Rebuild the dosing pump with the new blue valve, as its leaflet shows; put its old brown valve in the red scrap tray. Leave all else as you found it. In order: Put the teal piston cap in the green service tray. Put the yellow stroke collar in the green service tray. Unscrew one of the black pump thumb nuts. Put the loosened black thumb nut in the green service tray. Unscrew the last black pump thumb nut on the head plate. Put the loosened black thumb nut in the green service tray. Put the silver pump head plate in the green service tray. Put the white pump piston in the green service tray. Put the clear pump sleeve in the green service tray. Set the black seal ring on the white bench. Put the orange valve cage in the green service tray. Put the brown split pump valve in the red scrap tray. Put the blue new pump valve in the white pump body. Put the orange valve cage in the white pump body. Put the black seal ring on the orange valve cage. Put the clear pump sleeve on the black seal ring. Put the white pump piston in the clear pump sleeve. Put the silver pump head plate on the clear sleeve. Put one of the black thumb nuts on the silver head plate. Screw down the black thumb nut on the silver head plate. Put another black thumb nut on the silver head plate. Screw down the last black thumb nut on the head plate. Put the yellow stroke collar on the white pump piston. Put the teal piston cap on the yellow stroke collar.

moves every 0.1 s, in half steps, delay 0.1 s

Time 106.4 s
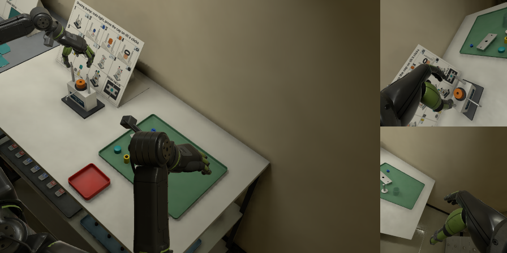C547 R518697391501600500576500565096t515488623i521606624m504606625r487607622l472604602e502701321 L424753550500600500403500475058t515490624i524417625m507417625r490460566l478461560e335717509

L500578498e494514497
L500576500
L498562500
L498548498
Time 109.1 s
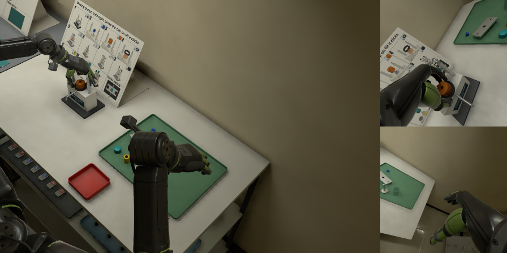C547 R518697391501600500576500565096t515488623i521606624m504606625r487607622l472604602e502701321 L424776550500600500403500475043t515485624i524427625m506427625r491460563l479460557e335722508

L498464498m500506499l500500498
L498448498r499500497l500500498
L498442498l500500498
L500440498i499505499m500505499r500499497l500499498
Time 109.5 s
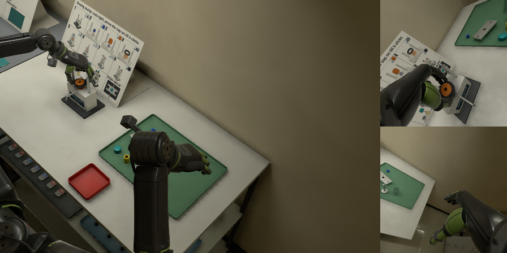C547 R518697391501600500576500565096t515488623i521606624m504606625r487607622l472604602e502701321 L424769550500600500403500475043t515486624i524428626m506428625r490460560l479460554e334719508

L500442498
L500444498
L500444498t501490499r499499498l500499498
L500440498
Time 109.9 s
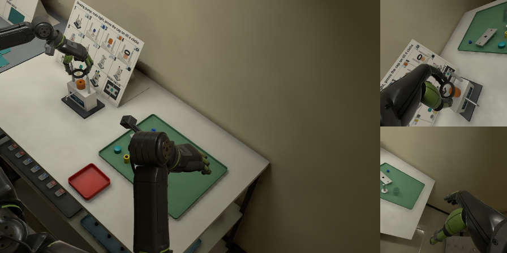C547 R518697391501600500576500565096t515488623i521606624m504606625r487607622l472604602e502701321 L424757550500600500403500475043t515486624i523428626m506428625r490459558l479459553e335717509

L503438494500496500500e511478505
L522436478500490500500r500498499e517476506
L544442459500486500500e529480507
L563468444500484500500e537488508
